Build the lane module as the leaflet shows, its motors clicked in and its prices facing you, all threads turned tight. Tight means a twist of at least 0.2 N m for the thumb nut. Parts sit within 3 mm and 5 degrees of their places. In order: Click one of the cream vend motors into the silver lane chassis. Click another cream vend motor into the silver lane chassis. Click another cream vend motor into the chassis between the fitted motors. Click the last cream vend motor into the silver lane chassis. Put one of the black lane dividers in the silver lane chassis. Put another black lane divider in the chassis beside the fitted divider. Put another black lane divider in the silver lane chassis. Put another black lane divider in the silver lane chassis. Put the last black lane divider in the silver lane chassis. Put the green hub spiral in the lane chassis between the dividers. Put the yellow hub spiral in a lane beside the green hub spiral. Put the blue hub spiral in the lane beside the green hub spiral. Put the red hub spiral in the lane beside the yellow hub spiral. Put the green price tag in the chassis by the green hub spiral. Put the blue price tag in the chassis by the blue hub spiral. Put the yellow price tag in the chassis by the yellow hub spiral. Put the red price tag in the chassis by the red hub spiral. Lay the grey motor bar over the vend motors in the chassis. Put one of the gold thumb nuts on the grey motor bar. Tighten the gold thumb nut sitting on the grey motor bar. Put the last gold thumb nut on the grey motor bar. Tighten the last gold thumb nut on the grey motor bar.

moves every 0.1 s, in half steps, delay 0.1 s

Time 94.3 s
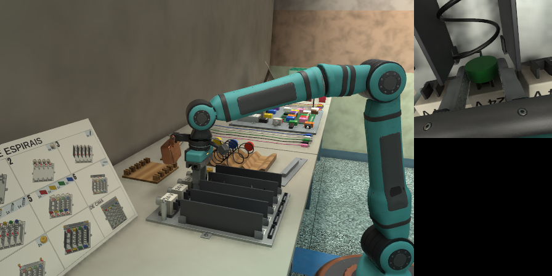C515 R493607519500600499465500406038

R502500501500500500510
R502500501502500501509
hold
hold
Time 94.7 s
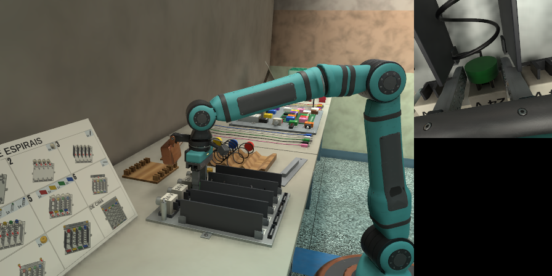C515 R493608519500600500465500406047

R504490502
R502462501
R503432508500502500500
R506414537500514500500
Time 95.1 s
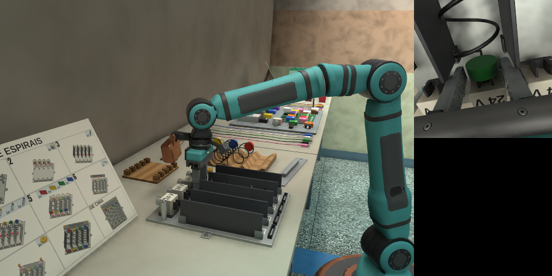C515 R493605519500600500465500406047

R513420574498526499500
R517442611498538499500
R520464631500542500500
R521484638500546500500
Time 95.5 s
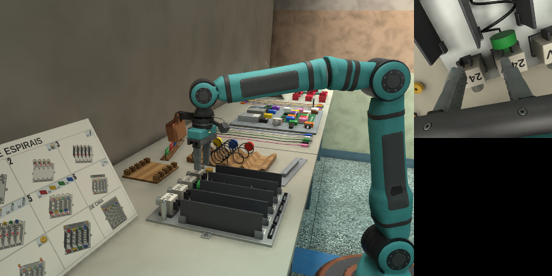C515 R495593532500600499450499413047

R522492641502550501500
R522496641502554501500
R522496641503556499509
R521496640501556498500
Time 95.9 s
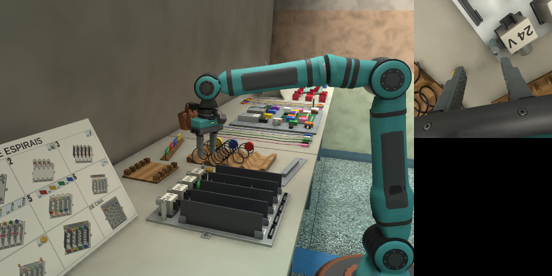C515 R499591556500600499427499432049

R520496642501556498500
R520498642502558501500
R522498641502558501500
R522498641502560501500
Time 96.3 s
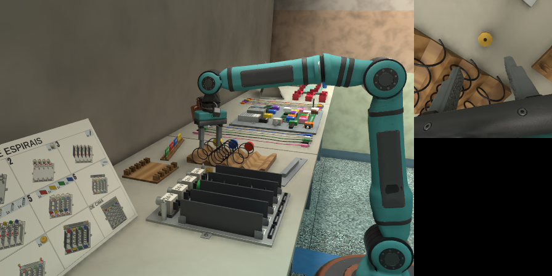C515 R502591580500600499408499461056

R522496641503558499500
R521496640503558499500
R521496640503556499500
R521498640501554498500
